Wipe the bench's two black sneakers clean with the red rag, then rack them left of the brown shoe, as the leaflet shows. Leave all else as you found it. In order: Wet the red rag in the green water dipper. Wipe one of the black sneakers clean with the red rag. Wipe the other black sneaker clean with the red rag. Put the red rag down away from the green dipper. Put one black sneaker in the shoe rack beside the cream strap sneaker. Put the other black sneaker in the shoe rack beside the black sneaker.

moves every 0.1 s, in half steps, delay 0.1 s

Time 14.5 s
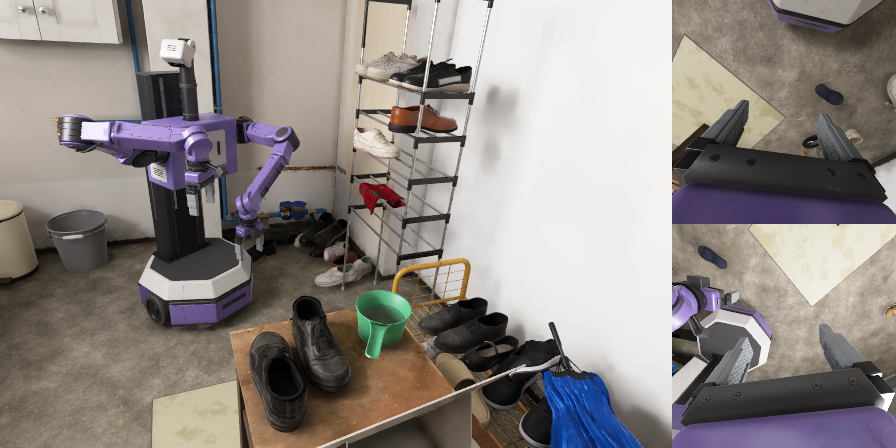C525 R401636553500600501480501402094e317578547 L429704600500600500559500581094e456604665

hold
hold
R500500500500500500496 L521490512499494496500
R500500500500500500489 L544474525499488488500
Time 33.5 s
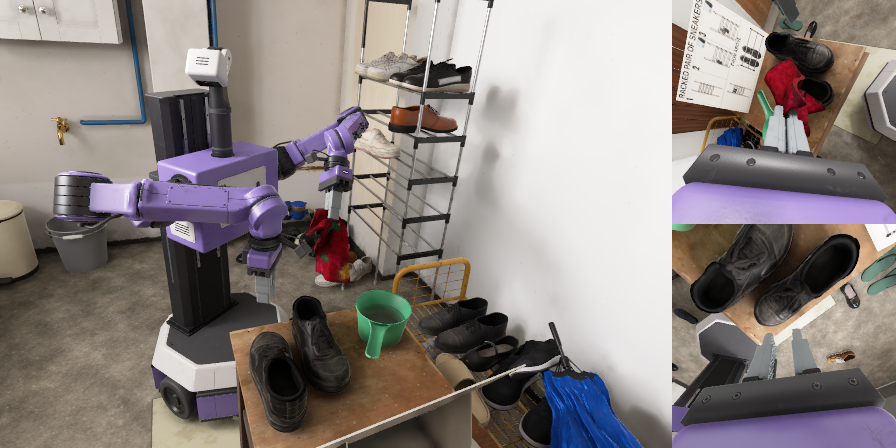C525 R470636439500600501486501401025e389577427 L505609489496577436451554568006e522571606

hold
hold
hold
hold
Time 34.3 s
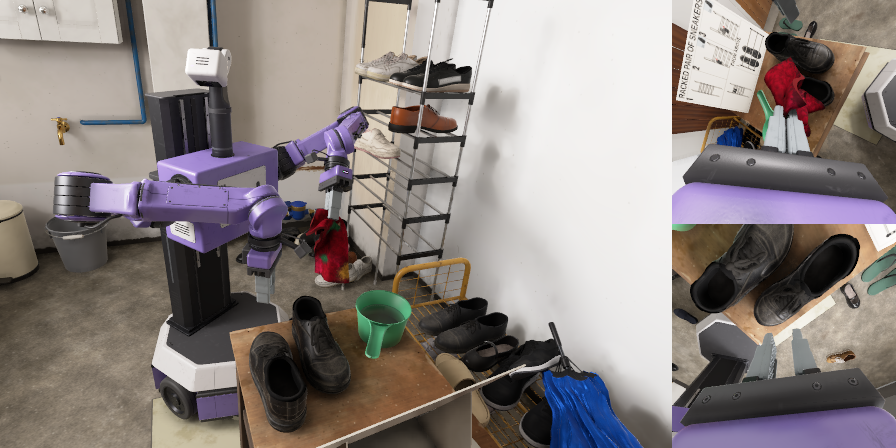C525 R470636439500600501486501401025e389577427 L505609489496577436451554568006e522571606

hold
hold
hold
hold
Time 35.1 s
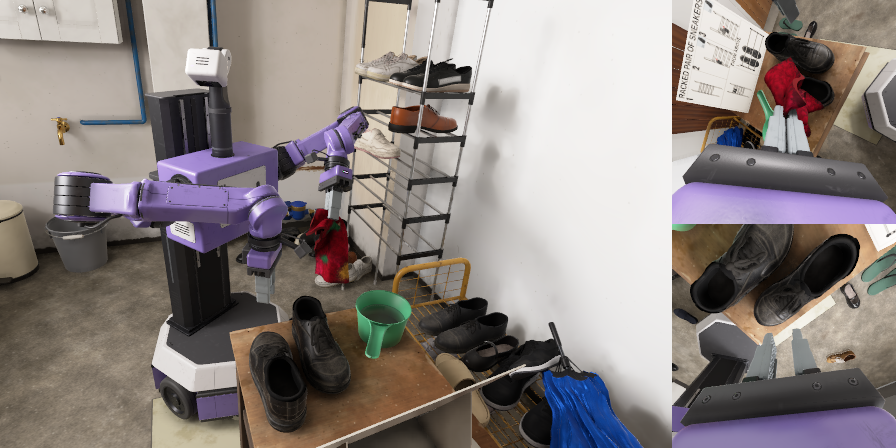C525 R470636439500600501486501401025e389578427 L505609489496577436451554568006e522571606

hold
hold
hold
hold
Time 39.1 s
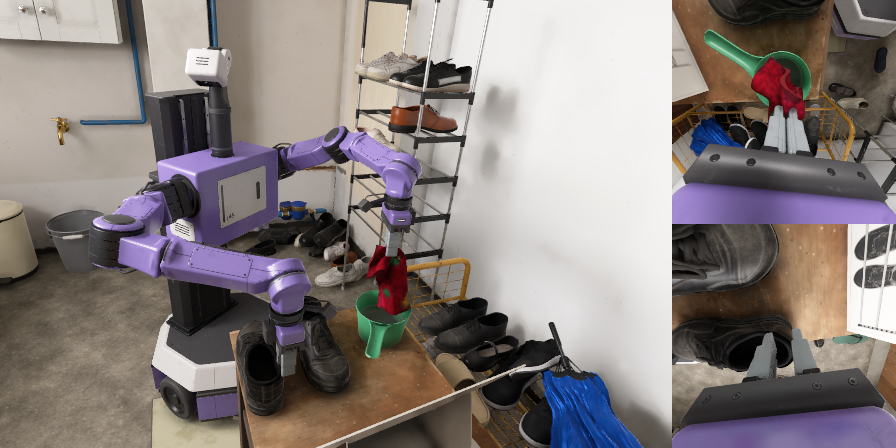C525 R485662413500600500537500407025e404597421 L544627479500600500486500599006e512578554

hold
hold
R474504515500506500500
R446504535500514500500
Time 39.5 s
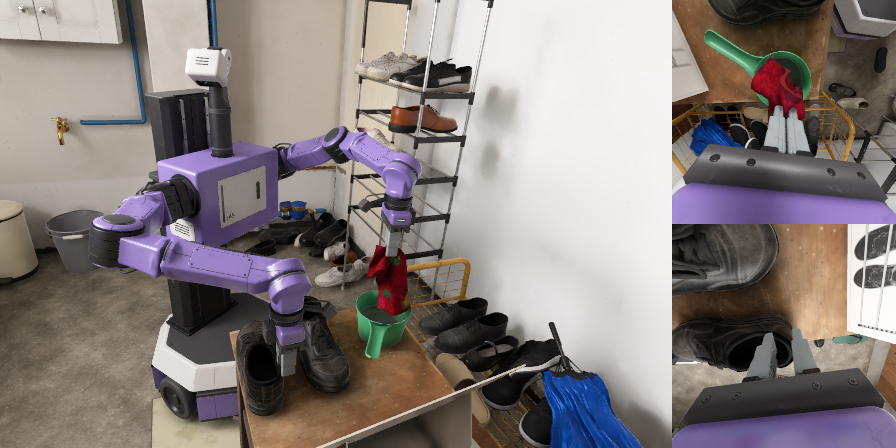C525 R485662413500600500537500407025e404597421 L544627479500600500486500599006e512578554

R423502551500520500500e402506495
R424502552502520499500
R447502536501514502500
R474504518501508502500
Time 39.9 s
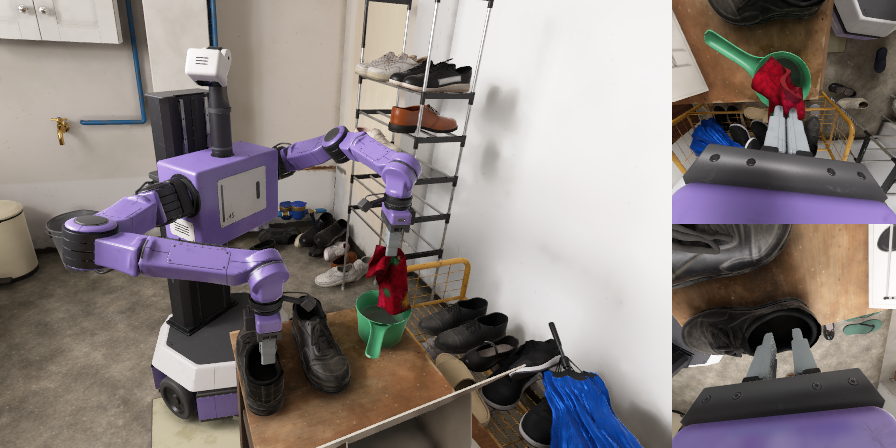C525 R472662421501600500527499404025e392598420 L544627479500600500486500599006e512578554

hold
hold
hold
hold
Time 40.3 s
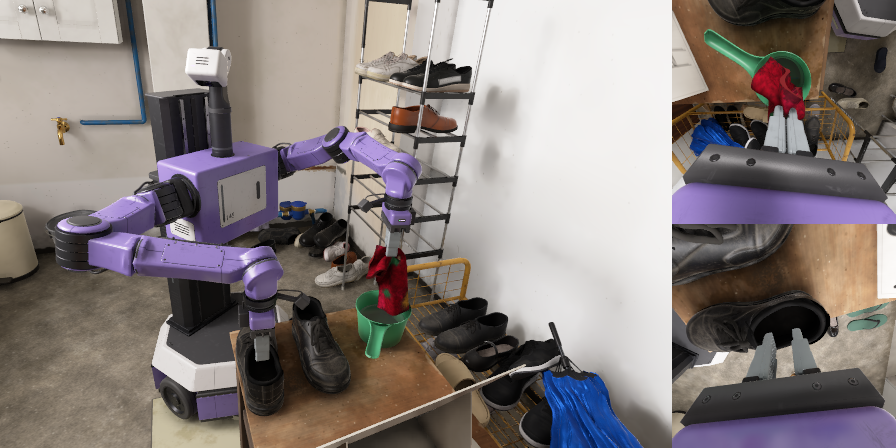C525 R470662422500600500525500403025e389599421 L544627479500600500486500599006e512578554

hold
hold
hold
hold
hold
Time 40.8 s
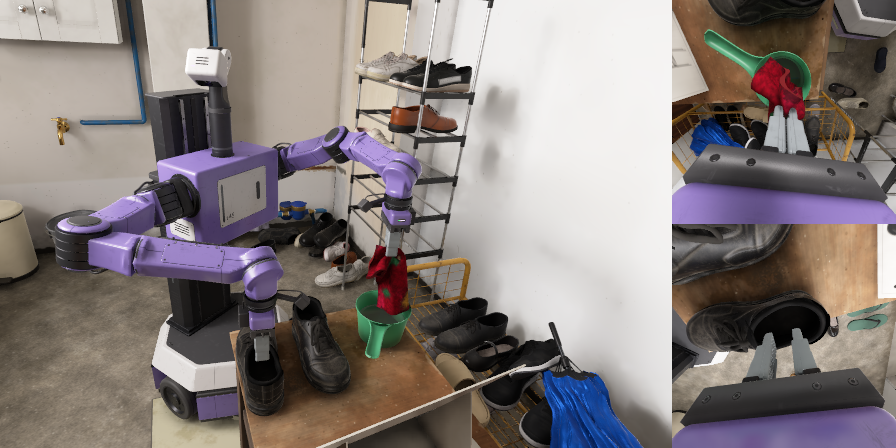C525 R470662422500600500525500403025e389598421 L544627479500600500486500599006e512578554

R504506499 L503520493
R506512498500498500500 L502538492
R506520498 L499566488
R506528498500498500500 L499584488
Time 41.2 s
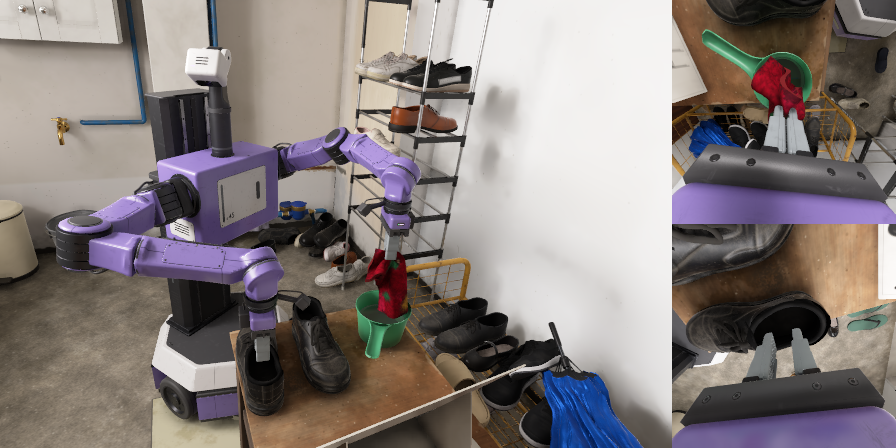C525 R471663422500600500526500403025e389599421 L544630479500600500486500599006e512579554

R504538499500498500500 L499594491
R504544499 L501598494
R502550499 L502596496
R502550499 L502596496
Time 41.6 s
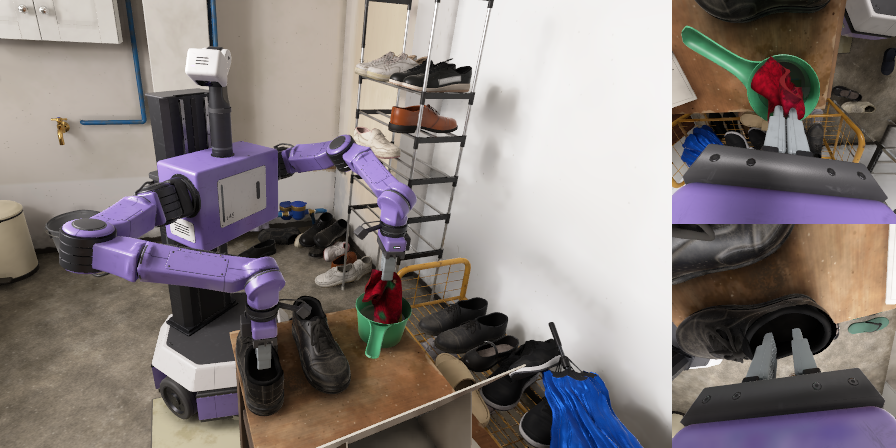C525 R471669423500600500527500404025e391600420 L544646478500600500486500599006e515585554

R501552497 L502596496
R502550499 L502596496
R502550499 L503596498
R502548499 L503594498
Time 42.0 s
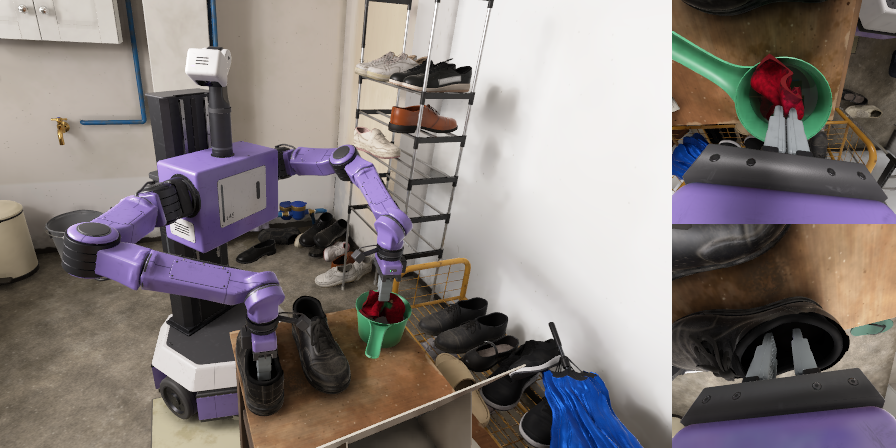C525 R471677422500600500527500404025e392602420 L543663477500600500486500599006e518592554

R502542499 L503582498
R502534499500500500540 L503564498500500500540
R502522499500500500540 L503536498500500500540
R502518499500500500540 L504518495500500500540
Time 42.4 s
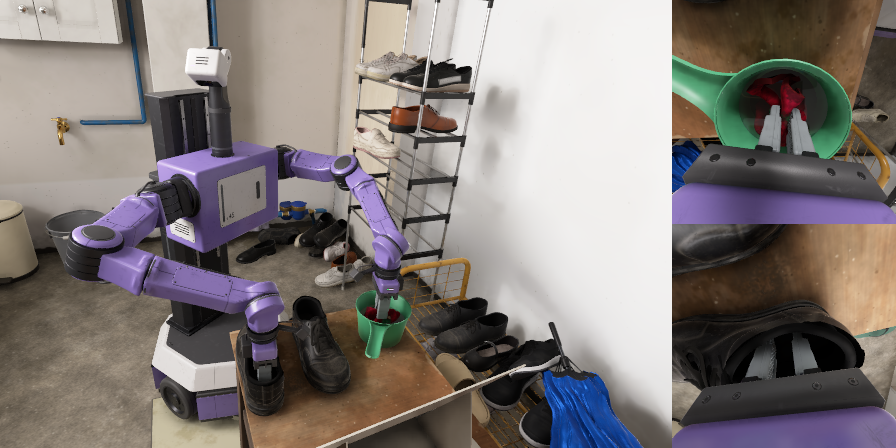C525 R471683423500600499527499404043e393603420 L543675478500600500486500599030e518600553

R501518497501500502540 L504510495500502500524
R499518498501500502540 L504506495
R499518498500500500540
R499518498498500501540
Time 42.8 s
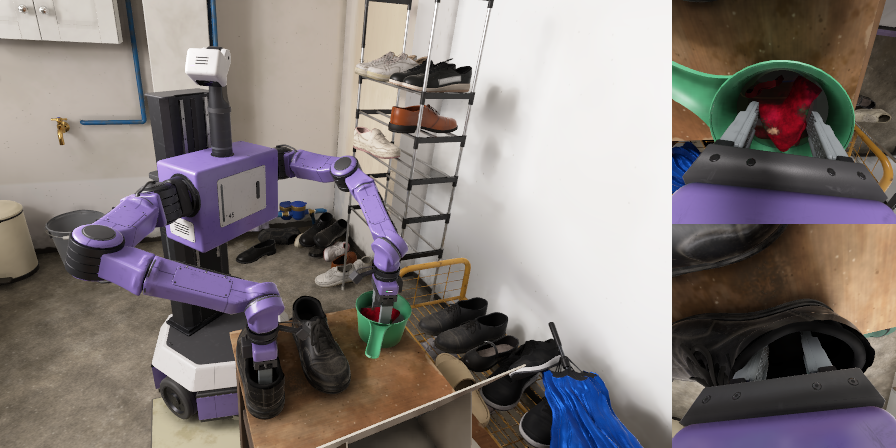C525 R471683422500600501527501404047e393603420 L543676478500600500486500599069e519601553

R501518497498500501540
R501518497498500501540
R501520497497500499540
R501520497497500499540
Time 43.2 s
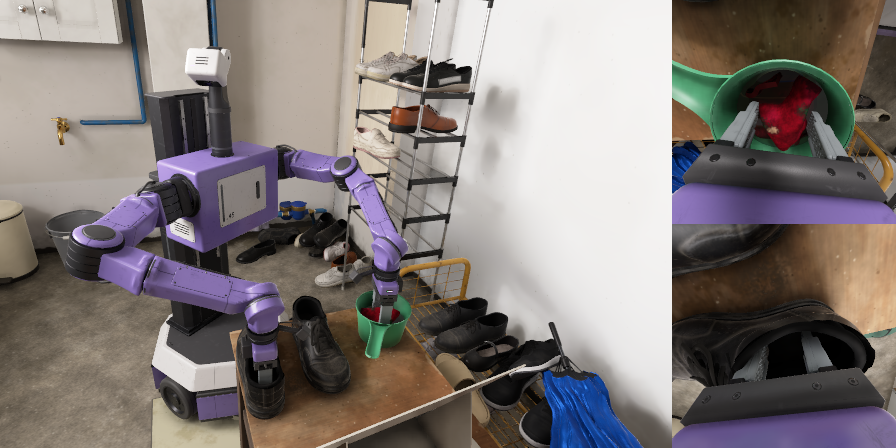C525 R471683423500600501527501404047e393604420 L543676478500600500486500599069e519601553

R501520497497500499540
R501520497497500499540
R501520497497500499540
R501520497497500499540
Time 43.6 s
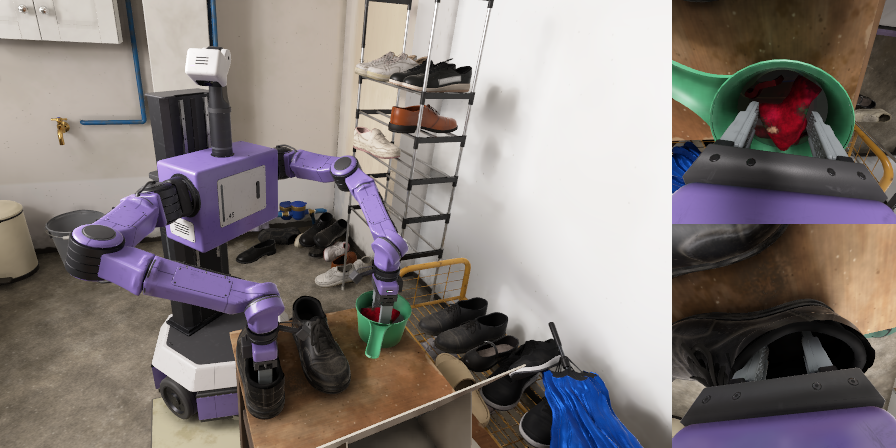C525 R471683423500600501527501404047e393603420 L543676478500600500486500599069e519601553

R501520497497500499540
R501520497497500499540
R501520497497500499540
R501520497497500499540
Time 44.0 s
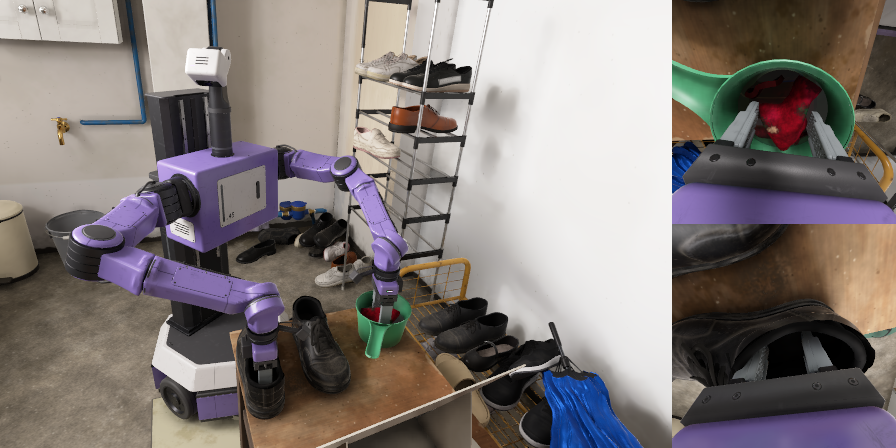C525 R471683423500600501527501404047e393603420 L543676478500600500486500599069e519601553

R501520497497500499540
R501520497497500499540
R501520497497500499540
R501520497497500499540
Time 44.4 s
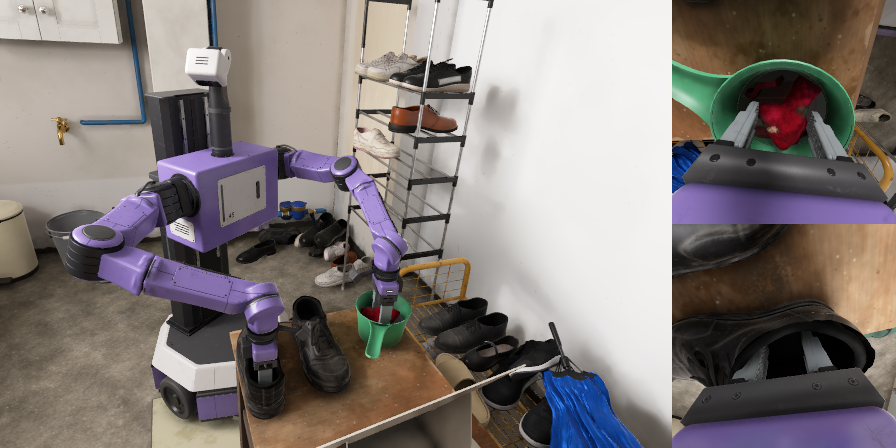C525 R471683423500600501527501404047e393603420 L543676478500600500486500599069e519601553

R501520497497500499540
R501520497497500499540
R501520497497500499540
R501520497497500499540
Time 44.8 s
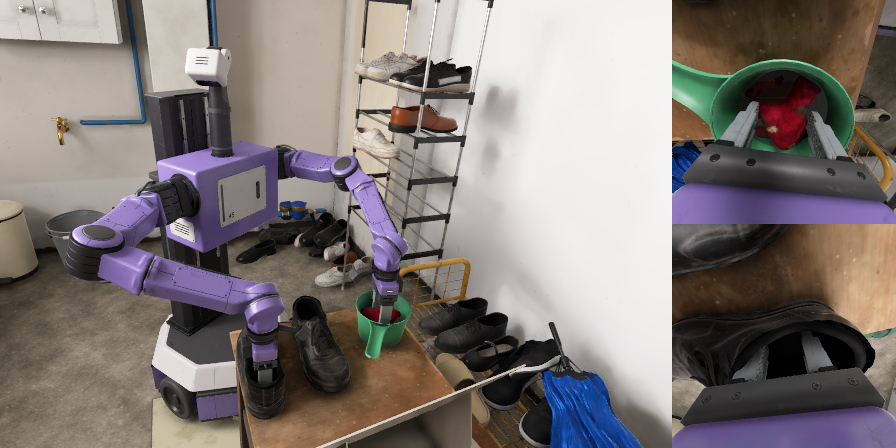C525 R471683423500600501527501404047e393603420 L543676478500600500486500599069e519601553

R501520497497500499540
R501520497497500499540
R501520497497500499540
R501520497497500499540
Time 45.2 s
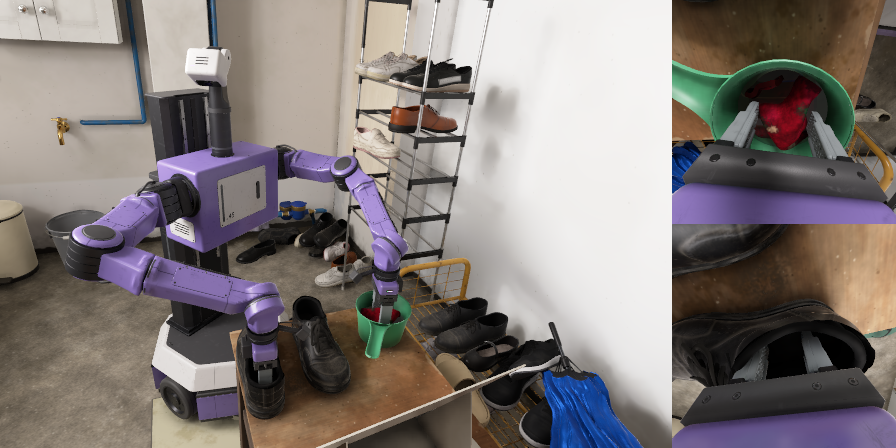C525 R471683423500600501527501404047e393603420 L543676478500600500486500599069e519601553

R501520497497500499540
R501520497497500499540
R501520497497500499540
R501520497496500501540
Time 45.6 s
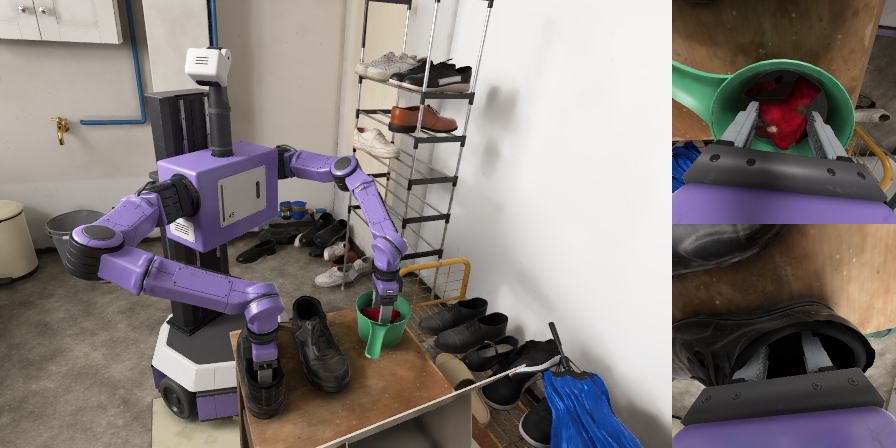C525 R471683423500600501527501404047e393603420 L543676478500600500486500599069e519601553

R501520497496500501540
R501520497497500499540
R501520497497500499540
R501520497497500499540
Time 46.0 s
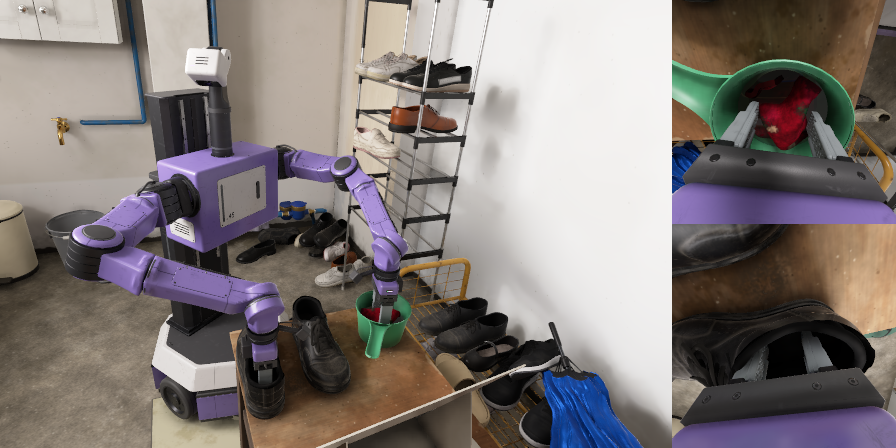C525 R471683423500600501527501404047e393603420 L543676478500600500486500599069e519601553

R501520497496500501540
R501520497496500501540
R501520497496500501540
R501520497497500499540
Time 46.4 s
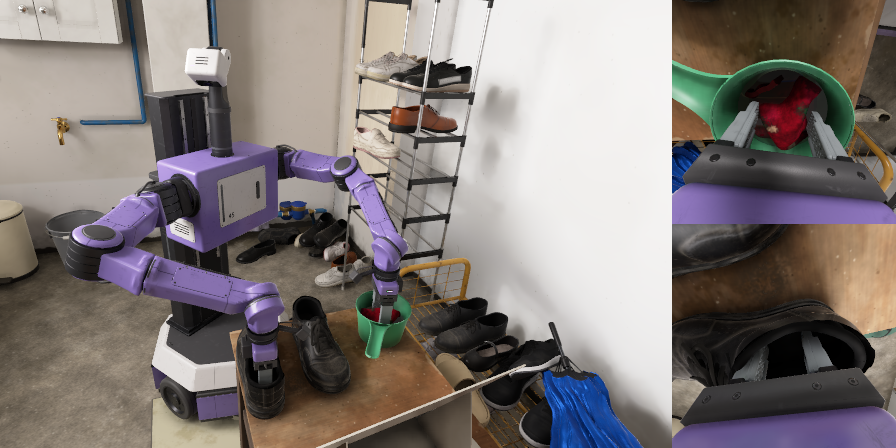C525 R471683423500600501527501404047e393603420 L543676478500600500486500599069e519601553

R501520497496500501540
R501520497496500501540
R501520497496500501540
R501520497497500499540
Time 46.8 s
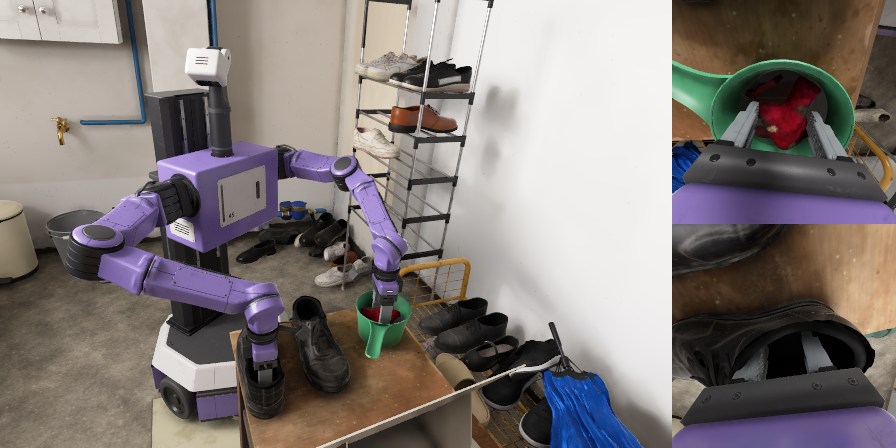C525 R471683423500600501527501404048e393603420 L543676478500600500486500599069e519601553

R501520497497500499540
R501520497496500501540
R501520497496500501540
R501520497496500501540 L504508495
